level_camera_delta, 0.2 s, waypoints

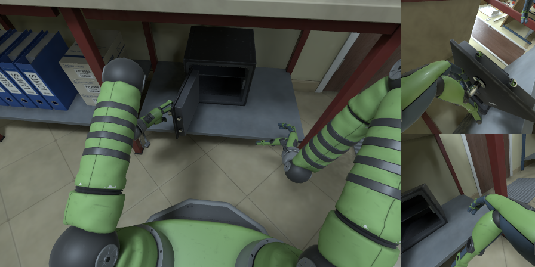R 293 722 494, -42 62 66, 81 -8 58, 118, tips 15 -28 141, 23 110 144, 6 110 144. L -154 765 648, 41 59 69, -58 76 -30, 66, tips 19 5 144, 23 -73 144, 5 -79 140. Camera 1122, 0 82 57, 100 0 0

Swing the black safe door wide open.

R501500500500500500500 L480491446491490504489t497489502i500499500m500505503
